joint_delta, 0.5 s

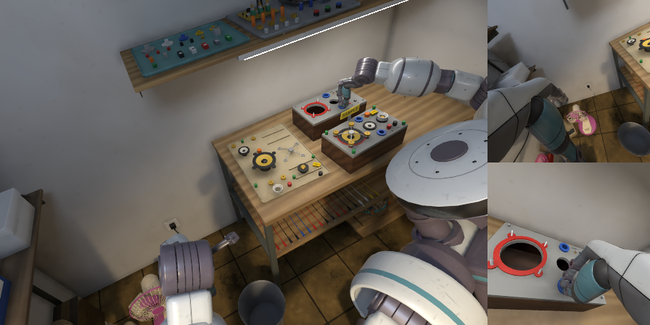R joints 141 82 -96 107 61 -79 66, 720 -580 136, 3 1 -100, 78 -63 1, 0, tips 21 50 153, 34 58 152, 6 54 150. L joints 39 82 40 129 88 -99 33, 512 456 293, 0 0 -100, -100 0 0, 119, tips 21 14 152, 30 -130 154, 6 -130 154. Torso joints 269. Base. Camera 130 503 944, 59 -42 -69, -69 -71 -16

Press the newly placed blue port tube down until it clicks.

R502497508496502492494500t506533485i496489495m501493495 L499498500500499500499500
